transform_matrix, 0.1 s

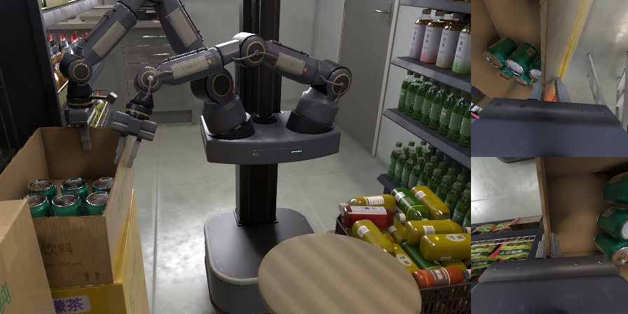R 201 -587 346, -4 -2 -100, 100 -4 -4, 4. L 343 -472 349, 42 -34 -84, 2 93 -36, 23. Camera 1325 -333 793, -90 15 -41, 16 99 0
right matrix: 0.039 0.998 -0.038 0.201 0.999 -0.040 -0.024 -0.587 -0.025 -0.037 -0.999 0.346; gripper: 0.004
left matrix: -0.906 0.024 0.422 0.343 -0.133 0.931 -0.340 -0.472 -0.401 -0.364 -0.841 0.349; gripper: 0.023

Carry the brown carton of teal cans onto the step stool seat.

right matrix: 0.041 0.999 0.016 0.202 0.999 -0.041 -0.016 -0.588 -0.015 0.017 -1.000 0.362; gripper: 0.000
left matrix: -0.898 0.047 0.438 0.346 -0.154 0.899 -0.410 -0.477 -0.413 -0.436 -0.800 0.373; gripper: 0.000
